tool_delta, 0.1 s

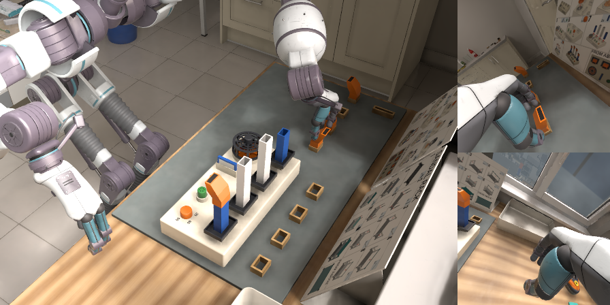R -279 841 665, -1 100 0, 67 0 -75, 45, tips 22 26 153, 30 90 155, 6 91 155. L 288 978 1173, 0 100 0, -55 0 -84, 55, tips 22 -20 153, 34 -96 155, 9 -95 154. Base. Camera 1077, 1 68 73, 100 -1 0

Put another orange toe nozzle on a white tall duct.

R500500500500500500501t500500500i500500500 L500500521t500501500i500499500m500501500 B500500500
